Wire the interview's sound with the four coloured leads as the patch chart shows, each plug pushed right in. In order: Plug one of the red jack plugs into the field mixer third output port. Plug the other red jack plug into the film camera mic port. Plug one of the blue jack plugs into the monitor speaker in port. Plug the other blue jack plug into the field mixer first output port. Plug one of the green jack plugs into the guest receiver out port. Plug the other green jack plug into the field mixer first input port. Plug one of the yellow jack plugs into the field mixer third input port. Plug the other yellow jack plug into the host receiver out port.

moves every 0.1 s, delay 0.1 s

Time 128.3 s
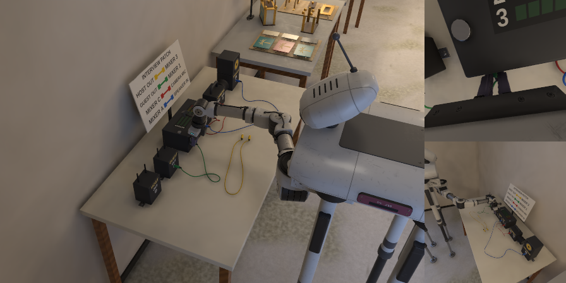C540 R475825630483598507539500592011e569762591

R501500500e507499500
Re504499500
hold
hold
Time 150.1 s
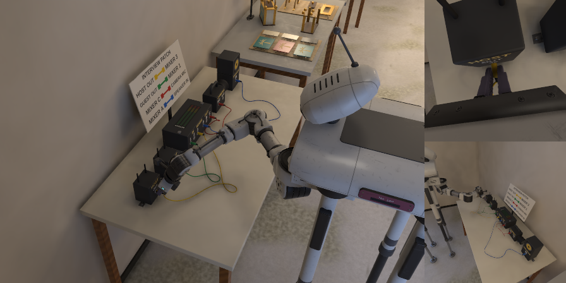C540 R441824551455587519539500592011e543757588

R492500505
hold
hold
R496500502
R500500500
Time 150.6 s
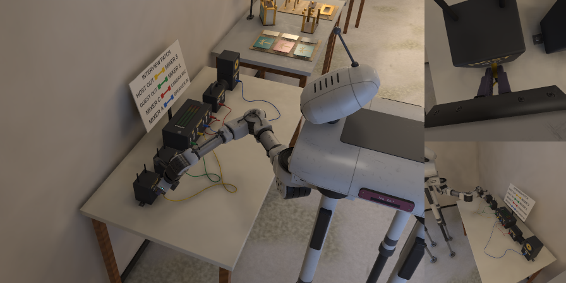C540 R441824551456588519539500592011e542756587

R501500500
R501499500501500501500
hold
hold
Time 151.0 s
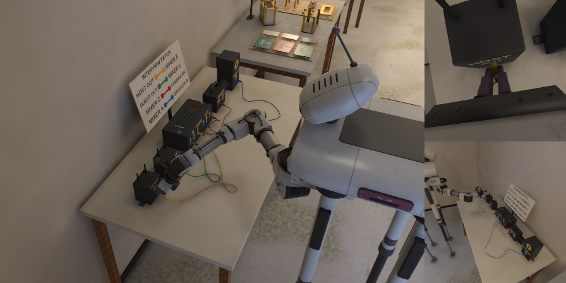C540 R441824551454587520539500592011e543757588

R500499500500500500515
hold
hold
hold
R500500500
